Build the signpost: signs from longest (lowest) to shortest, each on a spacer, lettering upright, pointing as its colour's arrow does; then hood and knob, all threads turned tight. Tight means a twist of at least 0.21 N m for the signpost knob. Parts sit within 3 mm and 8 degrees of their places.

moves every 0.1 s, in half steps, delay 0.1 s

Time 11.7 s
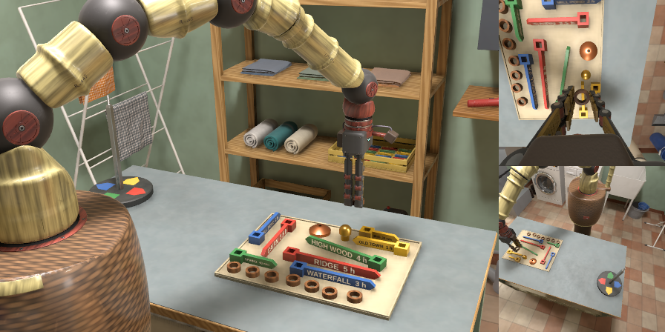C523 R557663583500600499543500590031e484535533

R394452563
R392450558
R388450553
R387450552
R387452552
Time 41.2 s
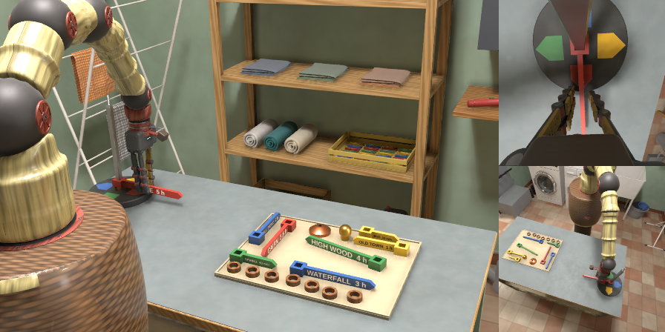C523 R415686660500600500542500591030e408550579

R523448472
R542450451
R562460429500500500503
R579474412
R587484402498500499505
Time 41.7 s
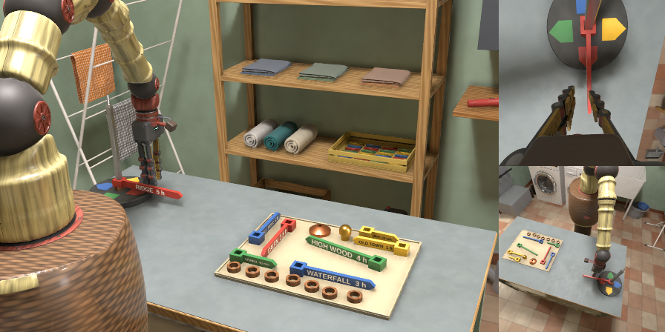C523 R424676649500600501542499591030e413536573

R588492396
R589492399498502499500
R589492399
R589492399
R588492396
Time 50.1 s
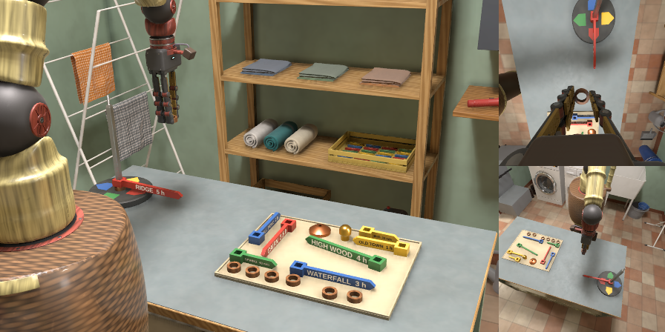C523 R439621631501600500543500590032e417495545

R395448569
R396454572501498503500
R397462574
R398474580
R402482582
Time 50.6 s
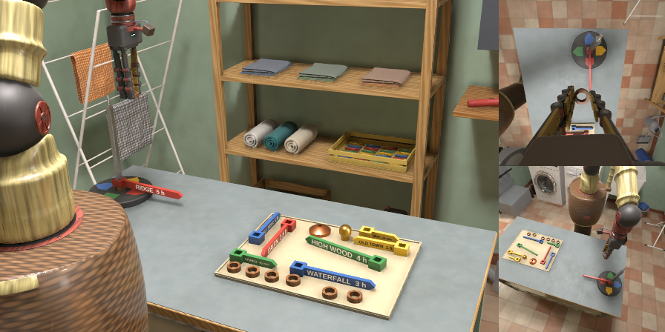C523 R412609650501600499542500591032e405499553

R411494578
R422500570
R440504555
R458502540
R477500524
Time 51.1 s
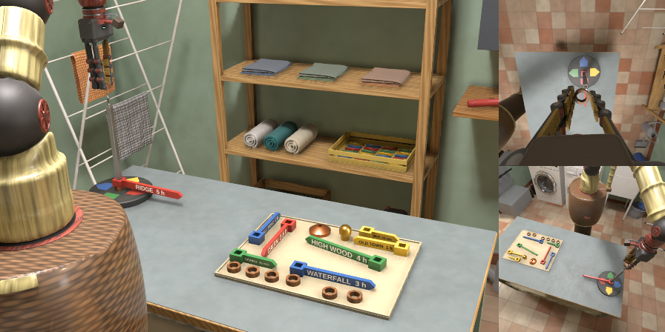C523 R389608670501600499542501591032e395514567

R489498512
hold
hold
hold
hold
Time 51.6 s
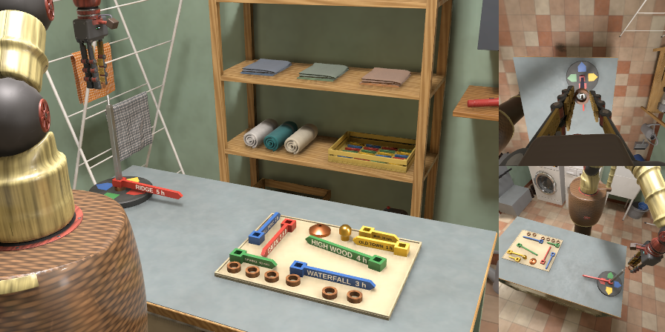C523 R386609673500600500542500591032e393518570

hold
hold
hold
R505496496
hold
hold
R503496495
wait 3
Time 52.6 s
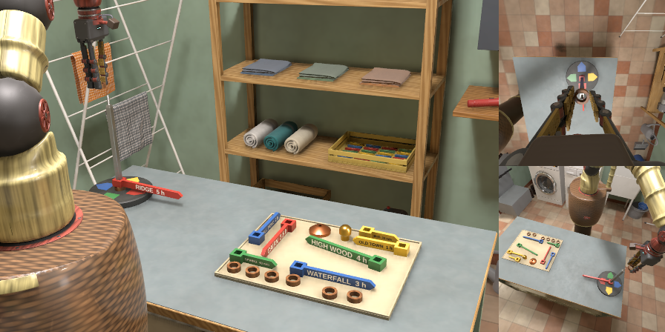C523 R386609673500600500542500591032e393518570

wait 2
R511502493
R521510487
R528522484
R526532483
R519536488
R507534492
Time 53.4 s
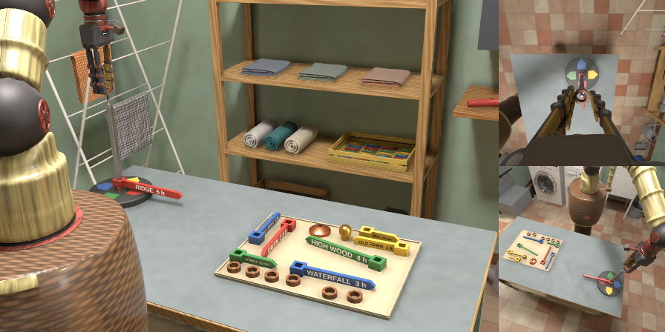C523 R391614671500600500542500591032e395517569

R500526496
R500516496
R502504497
hold
hold
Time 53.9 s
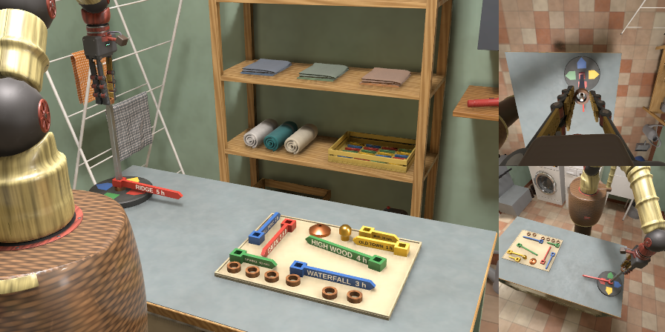C523 R391620671500600500542500591032e396519570

hold
hold
R501500498
R501504498
R502508497
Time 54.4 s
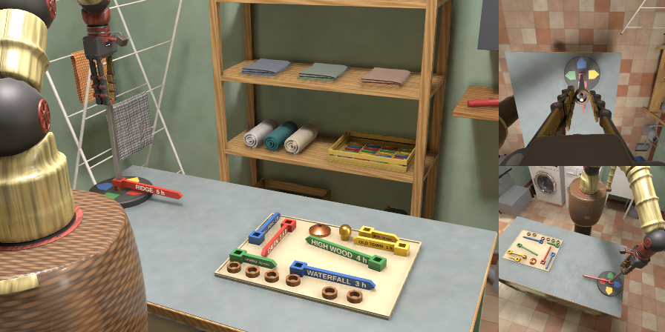C523 R391621671500600500542500591032e396519570

R502508497
R502506497
R502504497
R502502497
hold
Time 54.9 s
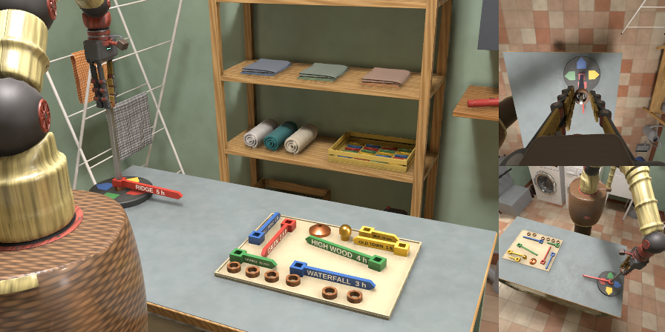C523 R391623671500600500542500591032e395520570

hold
hold
R502502497
R502508497502500501500
R503522495503500506500
R503530495508500514500
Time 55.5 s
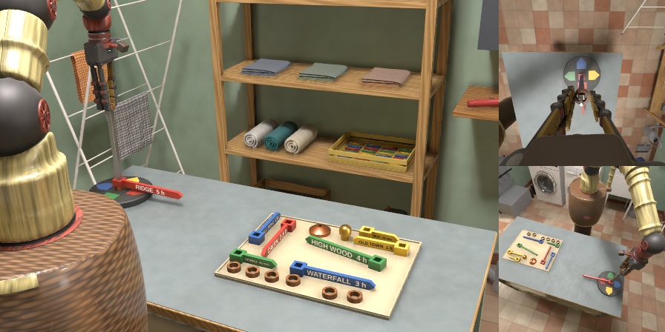C523 R391625671499600500542500591032e396521571

R507542492513500526500
R508542493516500537500
R511544493518500541500
R510550494518500541500
R507560495516500532500
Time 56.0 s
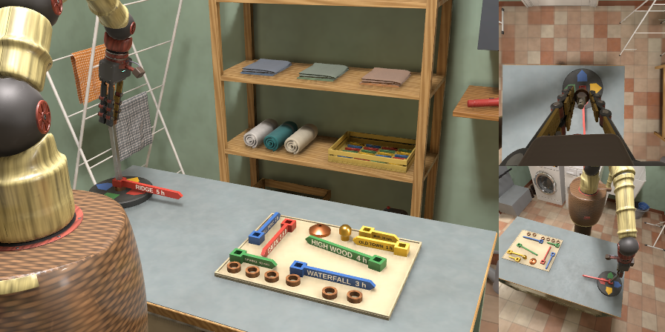C523 R393637671474596512542500591032e404521569

R505572496512500523500
R503584495
R502590497
R500592496500500500500
R500592496
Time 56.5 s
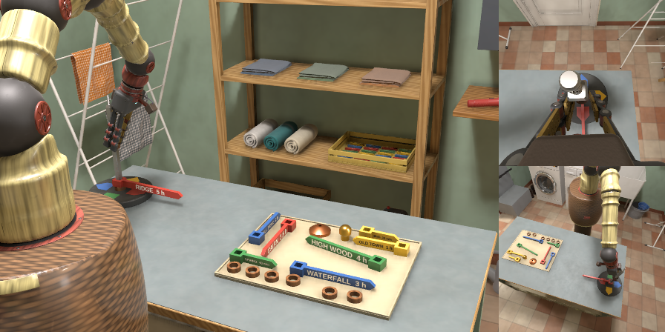C523 R393657670461590518542500591032e411532572

R503588495
R503580495
R502560497
R500538496
R500514496
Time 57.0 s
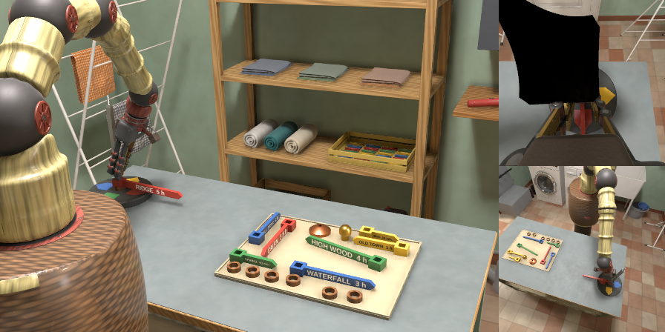C523 R393678670460590518542500591032e411547577

R500502496
hold
hold
R502498497
R502502497
R502506497
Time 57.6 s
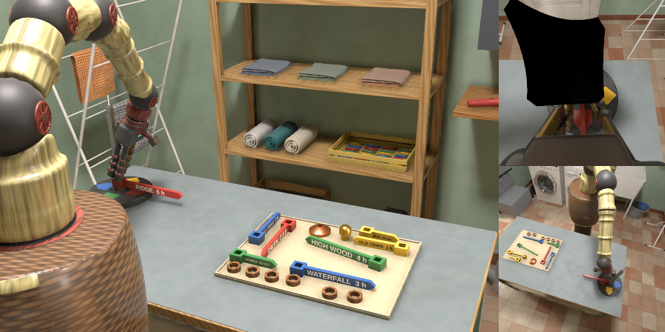C523 R393680670461590518542500591032e411549577

R502508497
R502508497
R502496497
hold
hold
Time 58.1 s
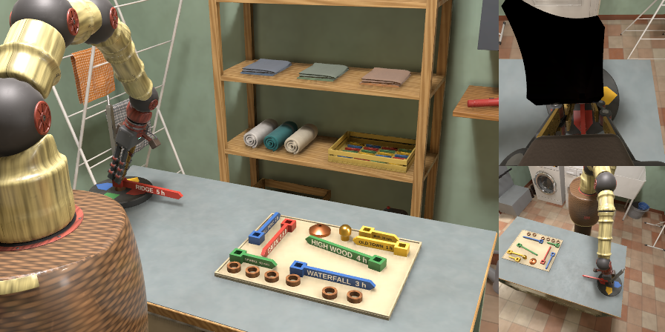C523 R393681670461590518542500591032e411551577

hold
hold
hold
R502494497500500500514
hold
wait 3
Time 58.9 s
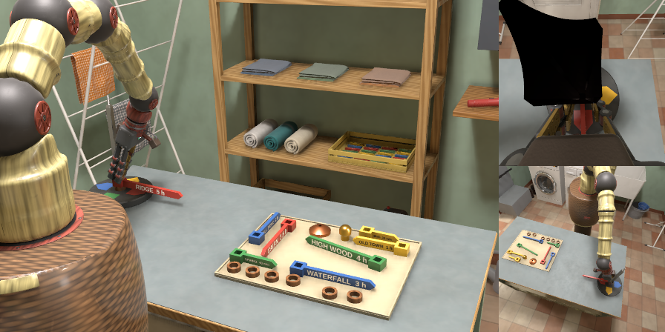C523 R393681670461590518542500591034e411550577

hold
hold
hold
R499496497
hold
R499496497
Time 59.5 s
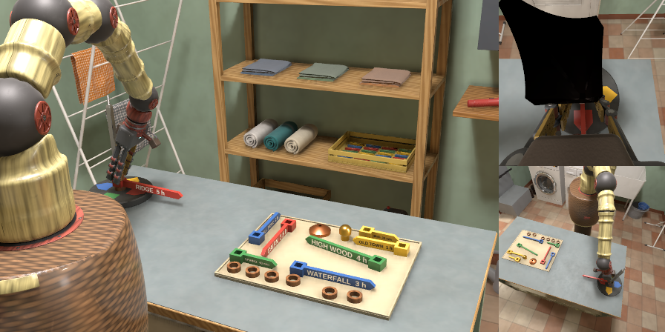C523 R393681670461590518542500591046e411550577

R499496497
hold
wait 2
R508490493
R520484489
R540474479
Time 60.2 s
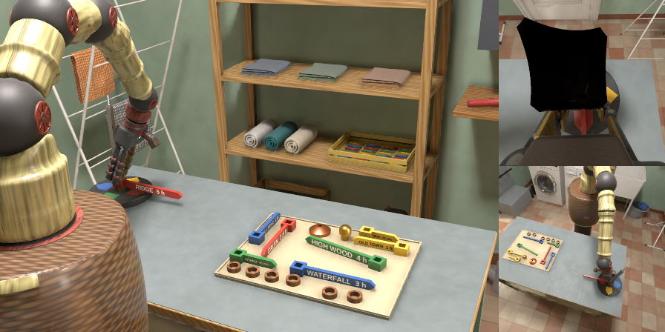C523 R393681670461590518542500591046e411550577

R557470469
R578468457499502497500
R591470446498504496497
R604480433497504494500
R611486428495506493496
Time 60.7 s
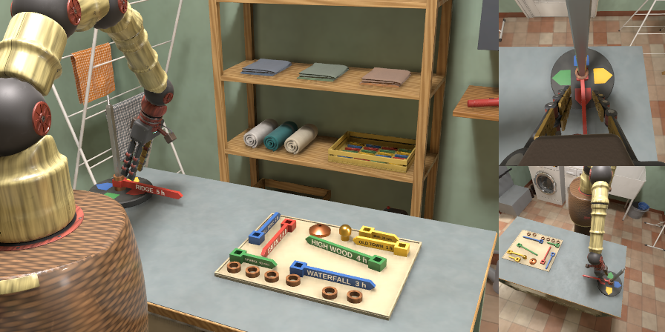C523 R409675662462591518543500590046e419541572

R615492421493506489500
R617494422493506489500
R618496420493506489500
R618496420493508489497
R618494420494508487500
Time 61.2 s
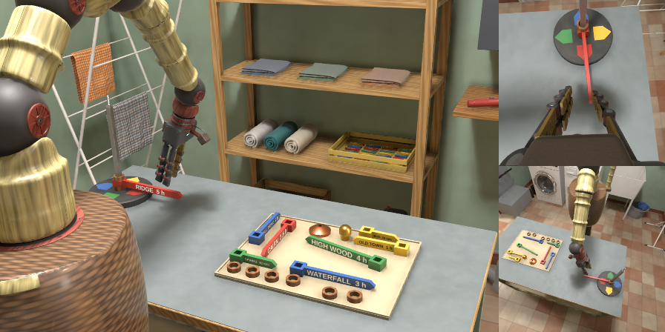C523 R438673643470594516548500588042e433532563

R616496419493506489500
R615494421491506488500
R615494421491508488497
R616494424493508489500
R617494422493506489500
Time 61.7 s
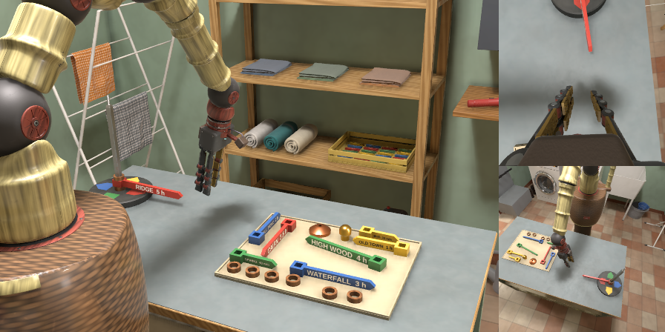C523 R468672623480597513554500584036e446527553

R615494421491506488500
R615494421491508488497
R615494421491508488500
R615494421493508489500
R614494423493508489500
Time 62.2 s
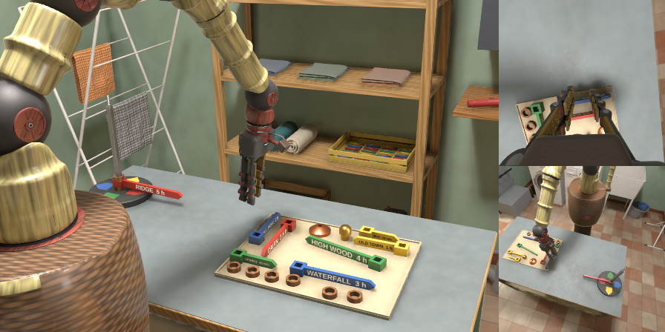C523 R498671603489599508559500581033e459525544

R612498422491506488500
R610502425493506489500
R607506428493506492497
R598516434495504493500
R587526442494502494500
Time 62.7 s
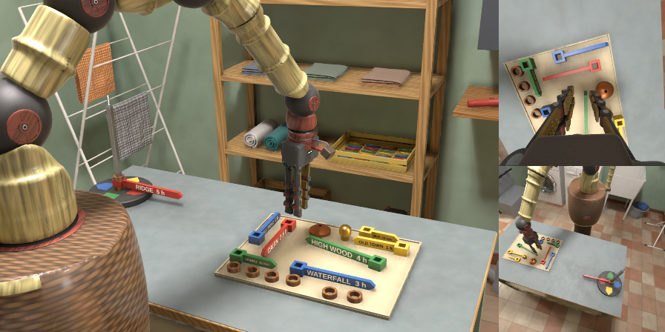C523 R527672584497600502563500577033e471528534

R572532452
R558530460
R538522471
R523512481
R511502493
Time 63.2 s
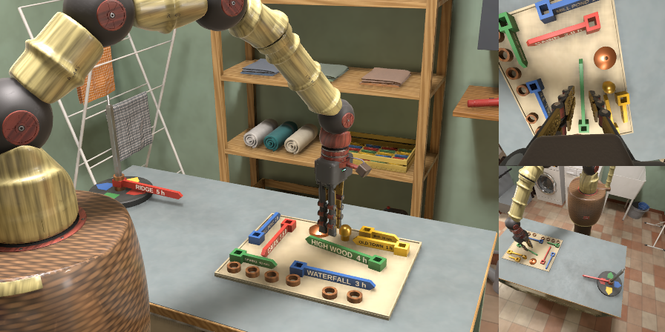C523 R544680572499600500564501577030e481538530

hold
hold
hold
hold
hold
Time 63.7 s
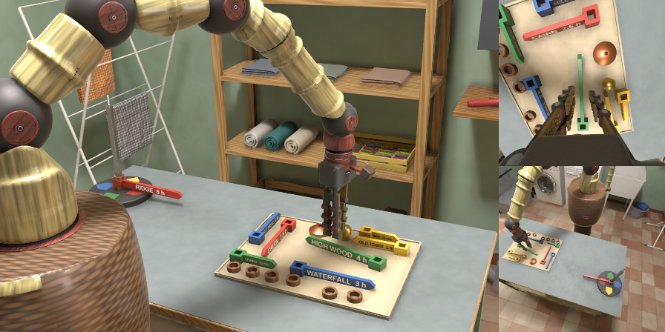C523 R546681572500600500564500577030e482539529

R497496498
hold
R496496500
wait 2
R498504496
R498512496
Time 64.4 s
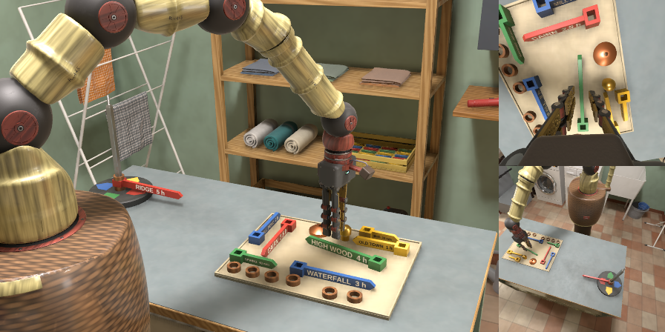C523 R546681572500600500564500577030e482539529

R496528495
R498538496
R498544496
R498540499
R497526498
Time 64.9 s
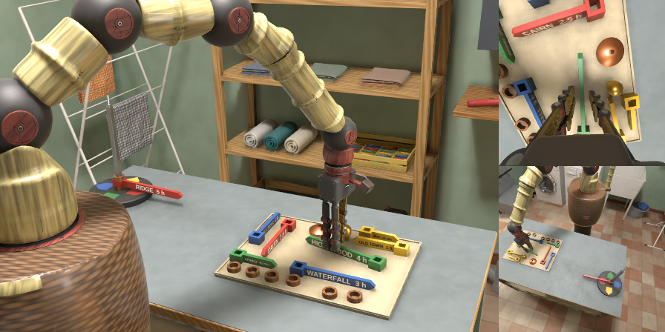C523 R546690571499600500564501577030e484545530

R497512498
hold
R497498498
R497496498501500498470
hold
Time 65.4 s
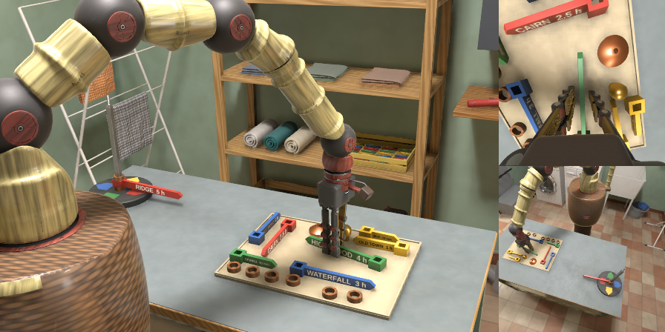C523 R546693571500600500564500577030e484549531

R498496499
hold
hold
hold
hold
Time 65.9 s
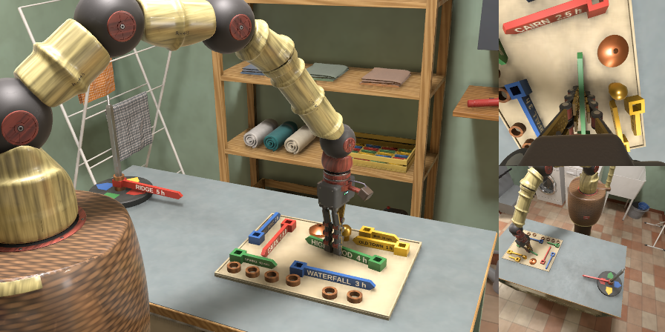C523 R546694571500600500564500577010e484549531

hold
hold
hold
hold
hold
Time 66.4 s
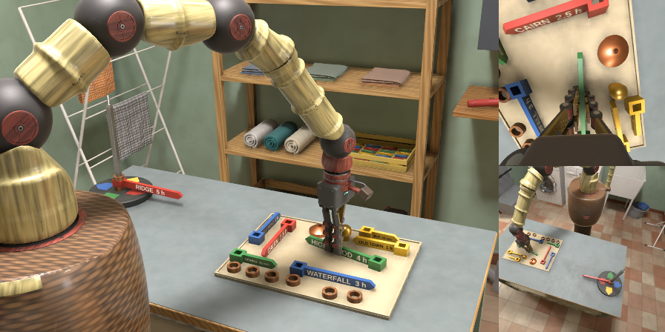C523 R546694571500600500564500577009e484549531

R498486499
R497472498
R496452500
R487436502500498500500
R473422510500490500500
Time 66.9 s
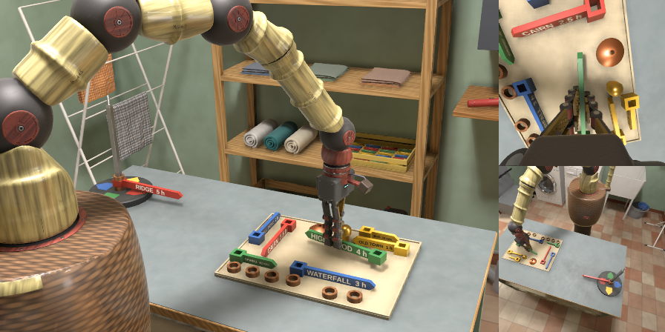C523 R545688571500600500564500577009e483545530

R455416518499484502500
R430418529499476502500
R409426537499468502500
R394432543499464502500
R390436547499462502500
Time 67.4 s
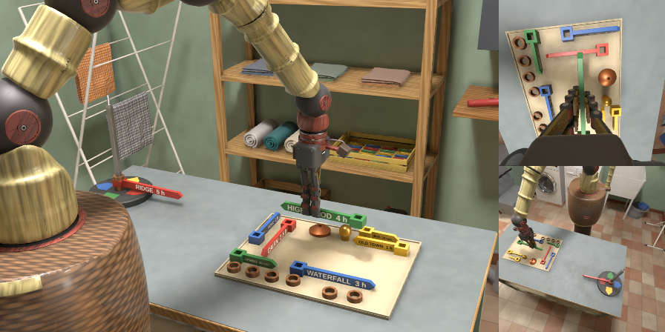C523 R530668578501600500548500588009e473526531

R387438548499460502500
R388438546499460502500
R388436546501460503500
R388436546501460503500
R388436546501460503500
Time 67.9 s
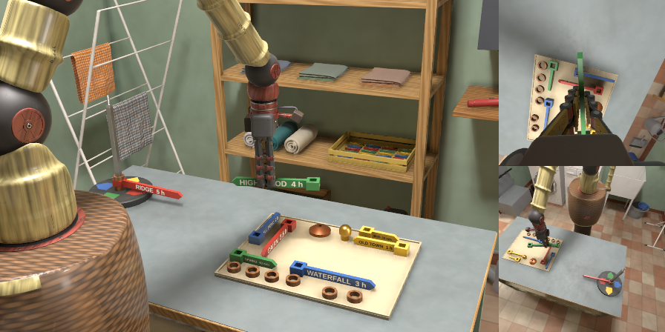C523 R501653591501600500515500599009e454510535

R387438548499460502500
R387438548499460502500
R387438548499460502500
R388438546501462503500
R388438546501462503500
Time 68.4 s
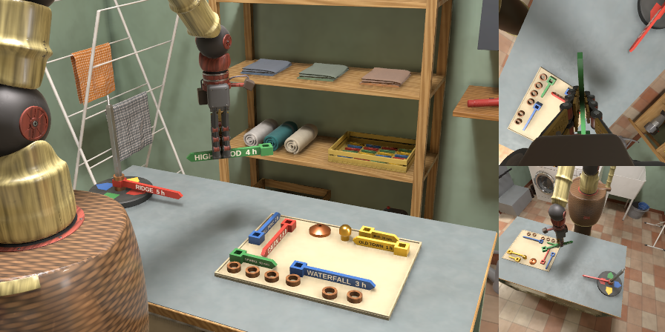C523 R473638603501600500480501598009e436499536

R387436548502460501500
R387436548500460500500
R387436548499460502500
R389440549499460502500
R388440550501460503500
